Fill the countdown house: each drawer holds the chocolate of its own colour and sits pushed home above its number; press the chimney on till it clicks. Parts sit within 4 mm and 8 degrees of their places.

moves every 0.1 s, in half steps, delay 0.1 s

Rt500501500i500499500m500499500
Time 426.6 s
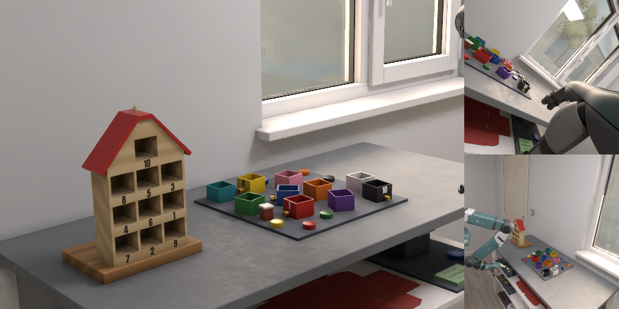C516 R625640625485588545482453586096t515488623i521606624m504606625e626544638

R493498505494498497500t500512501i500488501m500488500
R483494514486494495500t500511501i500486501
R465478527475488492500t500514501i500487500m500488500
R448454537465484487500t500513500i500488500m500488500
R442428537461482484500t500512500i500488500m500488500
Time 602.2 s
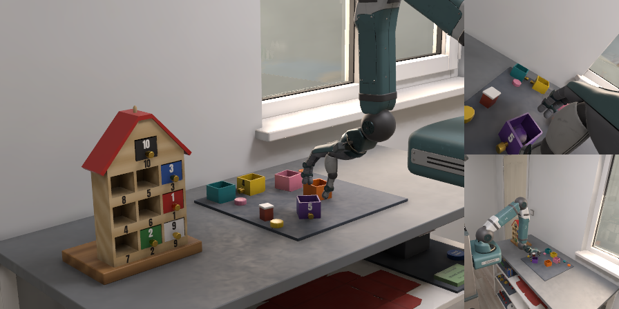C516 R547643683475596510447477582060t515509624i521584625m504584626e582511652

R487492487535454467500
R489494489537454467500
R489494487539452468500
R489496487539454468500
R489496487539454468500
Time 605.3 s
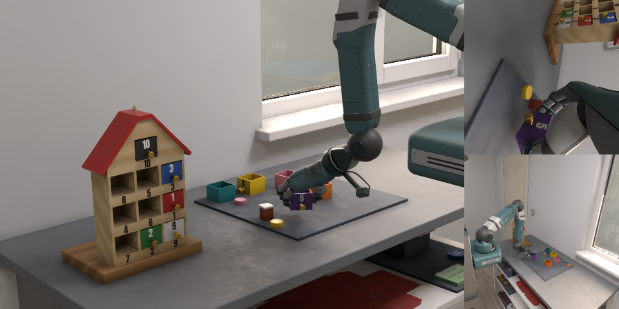C516 R536647671491573568401501486047t515515625i521577625m504577625e568519644

R430448417500474500500
R426450415500474500500
R426454415500474500500
R424456412500474502500
R424458412498476502500
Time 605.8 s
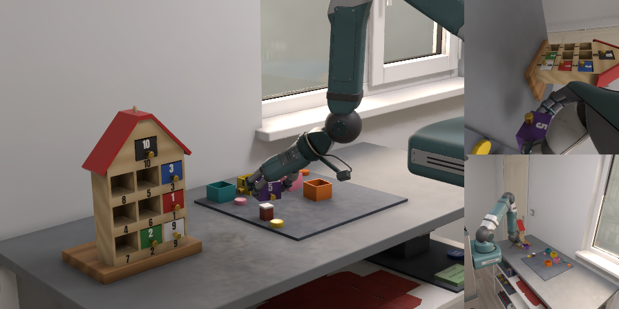C516 R514632646473572564408501460047t515515625i521577625m504577625e568504622

R424460410498476500500
R422462410500476500500
R422466408500478500500
R420470408498478502500t499514498i500491499
R420472408500480502500
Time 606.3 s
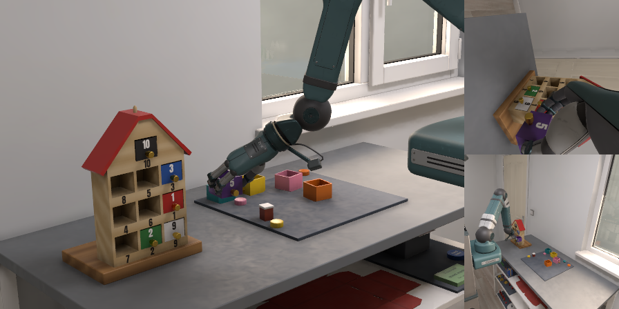C516 R494623625462573557418501443047t515515625i521577625m504577625e569500611

R418472410500480500500
R418474414500482500500
R420478430498486502500
R428482451498492502500
R448488477
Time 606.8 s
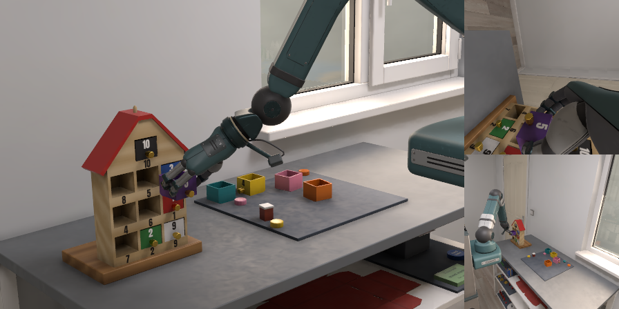C516 R470616604453572550427500431047t514515624i521577625m504577625e565503600

R470494497
R488498503
hold
hold
hold
R498498504500500500500
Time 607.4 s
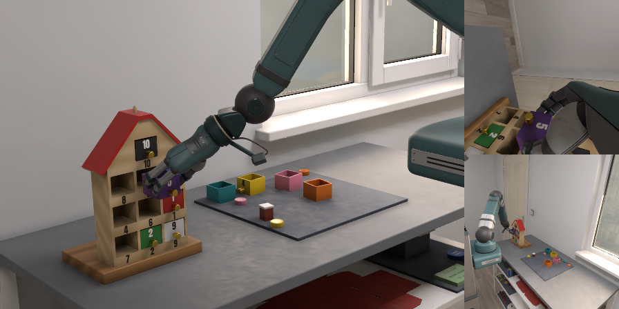C516 R466615604453572550427500431047t514515624i521577625m504577625e564505600

R493496507498502500500
R491496507498504500500
R491498507t501514498
R493500509
R493500509500502500500
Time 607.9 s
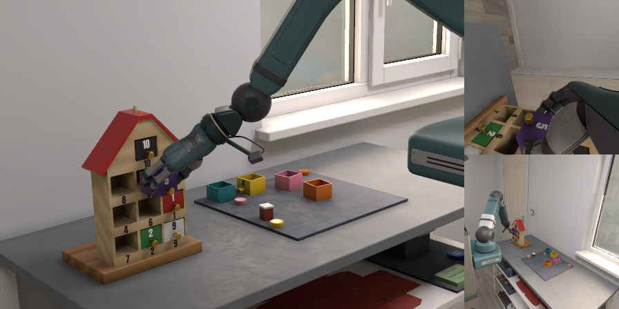C516 R464615605454573550426500432047t514515624i521577625m504577625e563506601

R493498509
R493498509
R493500507
R491500507500500500500
R491500509
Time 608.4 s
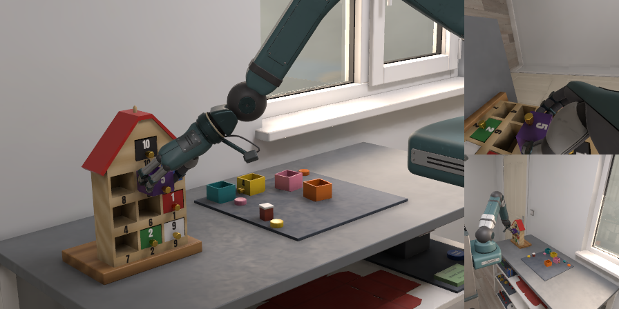C516 R462615607454573551425500433047t515515624i521577625m504577625e562507602

R493500509500502500500
R493500509
R493500509
R493500509502500500500
R493500509
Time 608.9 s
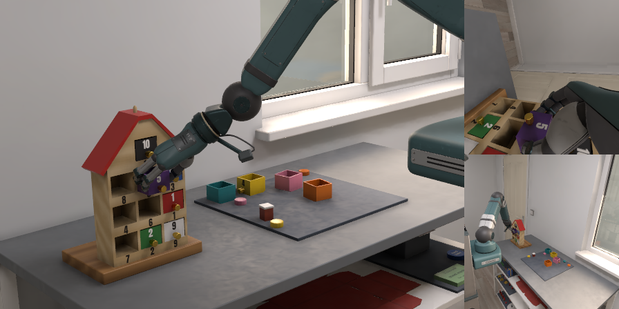C516 R460615610455573552425500434047t515515624i521577625m504577625e562508602

R493498507
R493498507500502502500
R495500508
hold
hold
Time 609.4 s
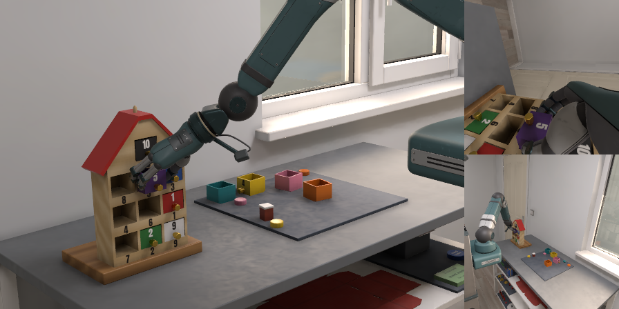C516 R458615612455572553424500435047t515515624i521577625m504577625e561509603

hold
Rt501509499i500494499m500497499
Rt500502500i500499500m500499500
Rt500499500i500502500m500502500
Rt500497500i500504500m500504500
Rt500495500i500506500m500506500
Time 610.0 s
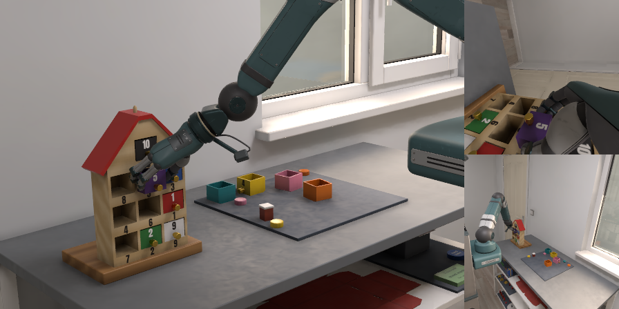C516 R458615612455572553424500435051t515513625i521579625m504579625e561509603

hold
Rt500498500
hold
R502500496t501501500
R511500485500498500500
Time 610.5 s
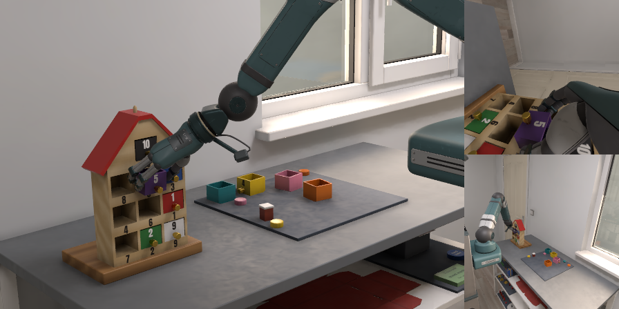C516 R459615612455572552424500435059t515509624i521584625m504584626e561509603

R524500476498498500500
R535498471492500499500
R538498476486506499500
R535500491474518500500
R523500508470524501500
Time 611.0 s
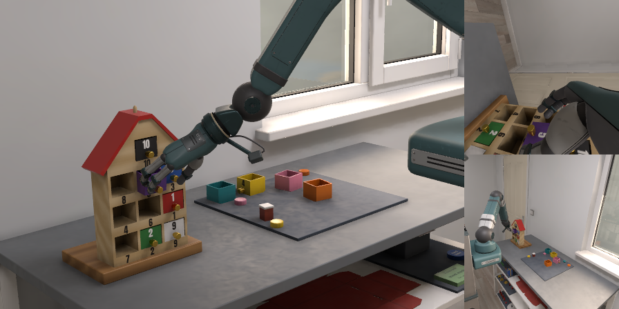C516 R467615606457578546421493439059t515510625i521584625m504584626e565504601

R506500519478520500500
R496500522488512499500
R490500517496506500500
R488498517498504500500
R484498521500504500500
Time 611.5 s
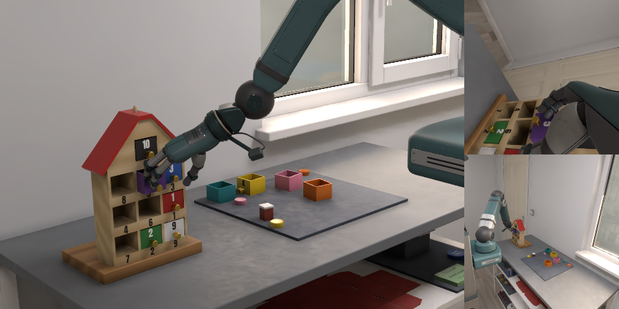C516 R467615610462583542414486450059t515510625i521584625m504584626e564505604

R480500522500504500500
R484502521
R489500515
R495498508
hold
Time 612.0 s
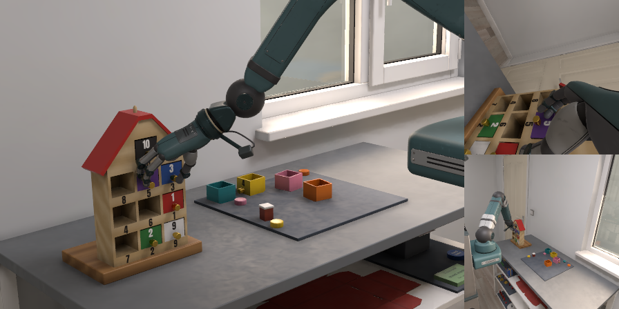C516 R463615614464583543413487452059t515510625i521584625m504584626e563507605

R500500502500500500500
hold
R500500500
Rt500502500i500498500m500497500
R511500493t500512500i500488500m500488500
R528500483500496498500m500488500
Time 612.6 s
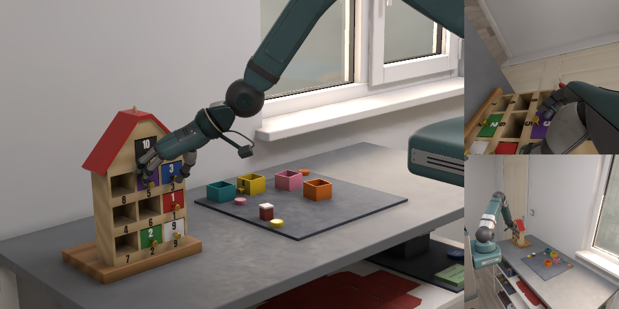C516 R463615614464583543413487452056t515511625i521582625m504582626e563506605

R553502495505496492500t500511500i500488500m500488500
R574506523507498485500t500510500i500489500m500494500
R581510556510502477500t500509500i500494500m500494500
R583512582511504473500t500504500i500495500m500495500
R577512596509506471500t500501499m500498499
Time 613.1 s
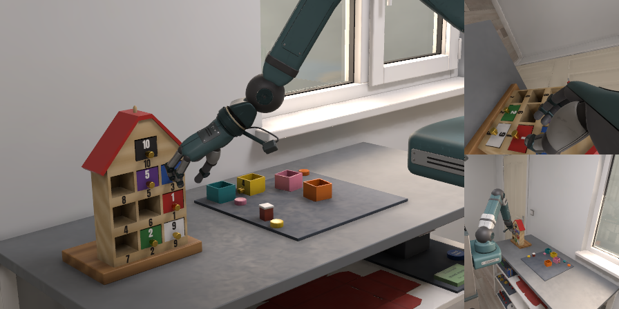C516 R480617620474584547413501450023t516528625i521565626m504567626e570499608

R573512603509508471500t500505499i500495499m500498499
R570512611507508471500t500501500i500499500m500499500
R570516613505510468500t500504499i500497499m500498500
R570518613501510468500t499499500i500502500m500500501
R570520613501510470500
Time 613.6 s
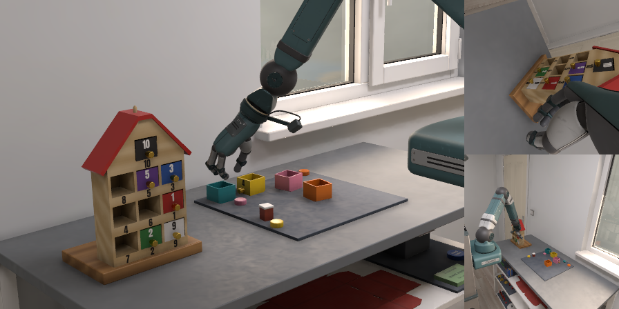C516 R501621648500585553414527457016t516531624i521561625m504564625e575497620

R570524613499510472500
R570526613497510472500
R570528613494510473500
R570530613493510473500
R570534611490508475500
